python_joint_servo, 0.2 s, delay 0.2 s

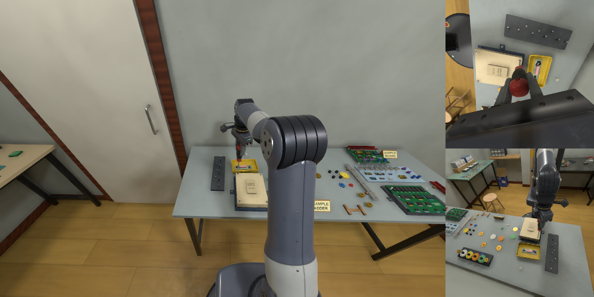R joints -8 37 61 0 81 -109, 580 78 1028, 0 0 -100, 89 46 0, 32. Torso joints 469. Base. Camera 26 155 1504, 77 1 -64, 2 -100 0
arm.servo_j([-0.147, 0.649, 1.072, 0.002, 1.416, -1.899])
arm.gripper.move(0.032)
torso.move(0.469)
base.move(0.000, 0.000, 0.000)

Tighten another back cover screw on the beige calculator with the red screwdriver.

arm.servo_j([-0.151, 0.653, 1.089, -0.004, 1.390, -1.339])
arm.gripper.move(0.023)
